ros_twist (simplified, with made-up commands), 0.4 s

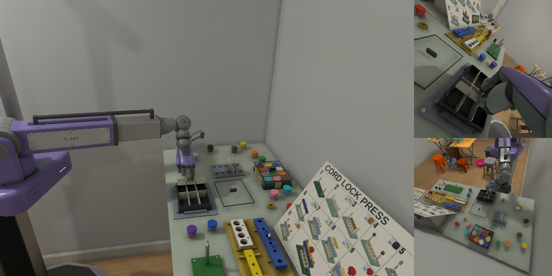R 632 238 883, 2 -1 -100, 32 -95 1, 0, tips 15 41 121, 23 53 121, 6 53 122, -8 29 64, -17 31 56. Base. Camera 823 -731 1539, -11 90 -43, 99 13 1

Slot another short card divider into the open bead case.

twist: {linear: {x: -0.001, y: 0.000, z: -0.022}, angular: {x: -0.01, y: -0.01, z: 0.01}}
gripper: {position: 0.000}
thumb: {thumb_x: -0.003, thumb_y: -0.001, thumb_z: 0.002}
index: {index_x: 0.000, index_y: 0.000, index_z: 0.000}
middle: {middle_x: 0.000, middle_y: 0.000, middle_z: 0.000}
ring: {ring_x: 0.000, ring_y: 0.000, ring_z: 0.000}
little: {little_x: 0.000, little_y: 0.000, little_z: 0.000}
cmd_vel: {linear: {x: 0.000, y: 0.000}, angular: {z: 0.000}}
